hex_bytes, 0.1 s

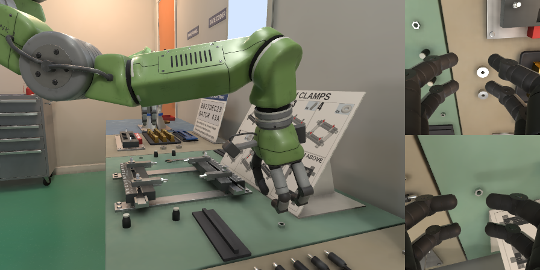R 145 202 470, 18 96 20, -22 -16 96, 28, tips 18 -23 131, 18 22 131, -18 22 131, -18 -22 131. L -222 144 1119, 0 100 0, -25 0 97, 33, tips 18 25 147, 18 -24 147, -18 -24 146, -18 25 147. Base. Camera 273, 0 18 98, 100 -1 0

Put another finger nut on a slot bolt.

7DA80284B83383C9ADCC48007BB80D8007FD8188007FB81980080881B800800800800800800BAE800800800800800800800800800800800800800800800
